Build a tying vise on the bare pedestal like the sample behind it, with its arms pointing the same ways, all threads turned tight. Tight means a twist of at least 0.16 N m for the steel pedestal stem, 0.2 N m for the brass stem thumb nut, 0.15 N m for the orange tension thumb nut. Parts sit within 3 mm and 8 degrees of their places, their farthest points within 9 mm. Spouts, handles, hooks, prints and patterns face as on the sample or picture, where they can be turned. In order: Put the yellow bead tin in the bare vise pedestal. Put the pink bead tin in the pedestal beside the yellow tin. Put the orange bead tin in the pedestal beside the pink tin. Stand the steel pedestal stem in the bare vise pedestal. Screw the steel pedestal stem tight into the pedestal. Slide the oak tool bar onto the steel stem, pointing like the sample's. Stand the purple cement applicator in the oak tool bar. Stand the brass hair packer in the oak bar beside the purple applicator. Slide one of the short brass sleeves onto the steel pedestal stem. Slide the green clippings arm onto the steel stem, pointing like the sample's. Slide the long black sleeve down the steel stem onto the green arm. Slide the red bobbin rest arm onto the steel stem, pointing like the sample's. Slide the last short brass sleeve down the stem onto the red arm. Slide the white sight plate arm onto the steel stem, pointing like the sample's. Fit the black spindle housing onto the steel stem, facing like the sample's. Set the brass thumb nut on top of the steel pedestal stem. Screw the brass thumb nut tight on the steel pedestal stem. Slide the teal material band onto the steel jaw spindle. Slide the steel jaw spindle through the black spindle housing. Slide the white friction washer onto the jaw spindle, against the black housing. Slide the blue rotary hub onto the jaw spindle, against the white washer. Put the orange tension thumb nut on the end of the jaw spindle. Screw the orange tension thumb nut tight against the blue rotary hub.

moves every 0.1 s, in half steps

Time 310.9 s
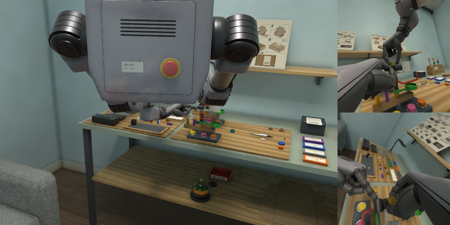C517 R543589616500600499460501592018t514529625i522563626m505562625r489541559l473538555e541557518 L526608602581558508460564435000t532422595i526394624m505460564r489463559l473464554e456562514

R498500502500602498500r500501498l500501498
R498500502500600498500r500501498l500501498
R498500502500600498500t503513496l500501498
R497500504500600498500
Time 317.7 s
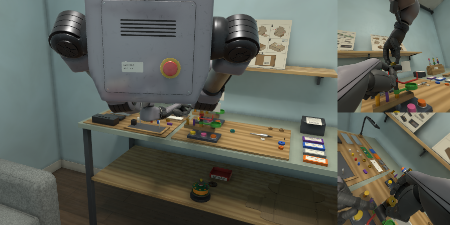C517 R542589616501600499494501600029t514523625i522568625m505568625r488542556l472539552e532559515 L526608602581558508460564435000t532422595i526394624m505460564r489463559l473464554e456562514

R502498500500398502500i500501500r500499505l500499504
R502498498500396502500t501501500r500498506l500499505
R502498498498398502500r500499506l500499505
R502500500498404502500r500500505
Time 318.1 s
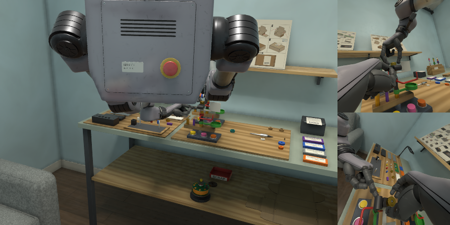C517 R543589616502600500429501570030t515524625i522569625m505569625r489539563l473538558e545552522 L526608602581558508460564435000t532422595i526394624m505460564r489463559l473464554e456562514

R504500501497420504500l500500502
R504498499499438504500l500500501
R503498496500464502500r500500501l500500501
hold
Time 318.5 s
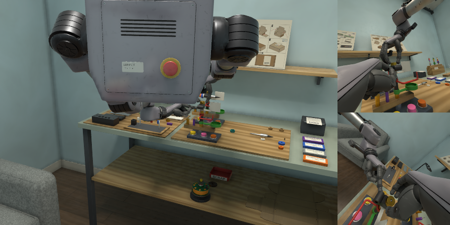C517 R543589616500600500408500539030t515524625i522569625m505569625r489540566l473537559e550532532 L526608602581558508460564435000t532422595i526394624m505460564r489463559l473464554e456562514

hold
hold
R500500502t500502500i500501501m500498500
R500502502t500506500i500497501m500495500
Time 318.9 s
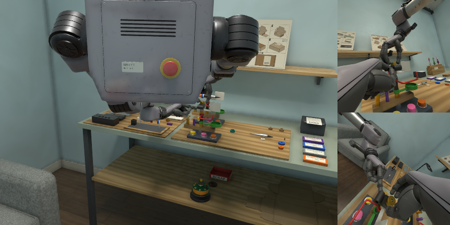C517 R543589616500600499408500539028t515525625i522569625m505568626r489540566l473537559e550531532 L526608602581558508460564435000t532422595i526394624m505460564r489463559l473464554e456562514

R498502500m500495500
Rt500505500i499494500m500494500
Rt500500499i499493500m500494500
Ri499493500m500494500
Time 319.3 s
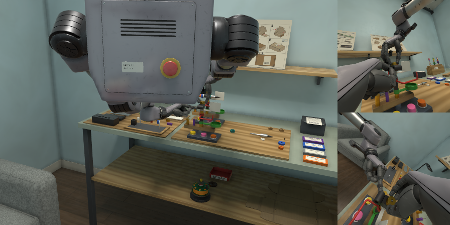C517 R543589616500600499408500539020t515527625i522563626m505562626r489540566l473538559e550531532 L526608602581558508460564435000t532422595i526394624m505460564r489463559l473464554e456562514

Rt501506499i500497499m500498499
R502500500498502500500t502516497i500496498m500497498r500500498l500500498
R502500500498518498500t502523494i499493497m500494496r500500497
R500500500500536498500t502522493i499490497m500491496r500500497l500500497
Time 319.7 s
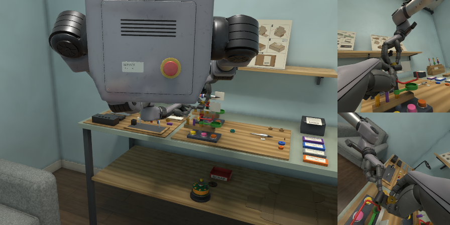C517 R543589616501600499412501547017t515530624i522563626m505562625r489540564l473538558e550534531 L526608602581558508460564435000t532422595i526394624m505460564r489463559l473464554e456562514

R498500500502550500500t502521493i499488496m500489495r500500497
R498500502500570500500r500500497l500500498
R498500502500590498500r500500497l500500498
R498500500502600498500m500490496r500500497l500500498
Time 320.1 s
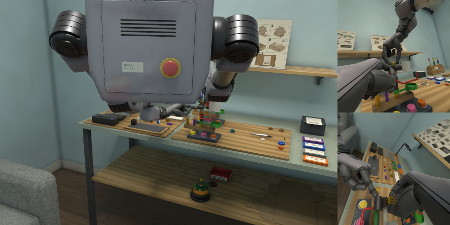C517 R543589616501600498449502586017t514530625i522563625m505561625r489540560l473538555e544552521 L526608602581558508460564435000t532422595i526394624m505460564r489463559l473464554e456562514

R498500502502604498500
R498500502500602498500r500501497l500501498
R498500502500602498500
R497502504500602498500
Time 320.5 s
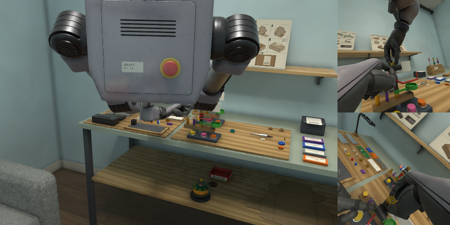C517 R543589616500600499519501598017t513530624i522563625m505562625r488541557l473538553e532559515 L526608602581558508460564435000t532422595i526394624m505460564r489463559l473464554e456562514

R497502504500602498500t504522493r500501499l500501498
R497500504501600496500
R497500504501596496500 Li500496497
R497500504500580498500 Li500496497
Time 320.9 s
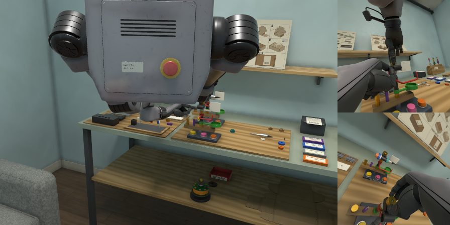C517 R543589616500600499578501562017t512530624i522562625m505562625r488542556l472539551e524552519 L526608602581558508460564435000t532422595i526394624m505460564r489463559l473464554e456562514

R498500502500560498500t506522493i499491497r500501500l500501500 Li501495496
R498500502500532498500
Li500497496
hold
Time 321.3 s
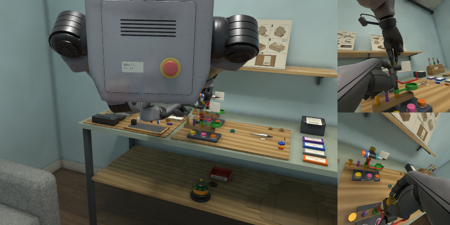C517 R543589616501600500589500545017t512530624i522562625m505562626r488543556l472540551e523544523 L526608602581558508460564435000t532422595i527389620m505460564r489463559l473464554e456562514

Rt508522493 Li500500501
Rt507520494m500490496 Li500502502
Rt503509498i500496499m500496498 Li500501501
R497498504t499500500i500500499m500501500 L502500500
